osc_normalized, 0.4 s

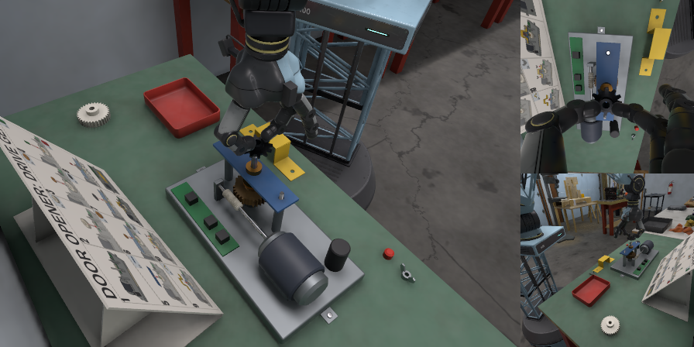R 716 85 200, 1 0 -100, -91 42 -1, 16, tips 0 -22 158, 30 95 176, 0 17 160, -30 98 175. Camera 1167 286 676, -61 -26 -75, -46 89 7

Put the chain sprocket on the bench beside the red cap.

[-0.106, 0.441, 0.045, 0.000, 0.000, 0.000, 0.98, 0.000, 0.000, 0.000, 0.000, 0.000, 0.000, 0.000, 0.000, 0.000, 0.000, -0.025, 0.007]
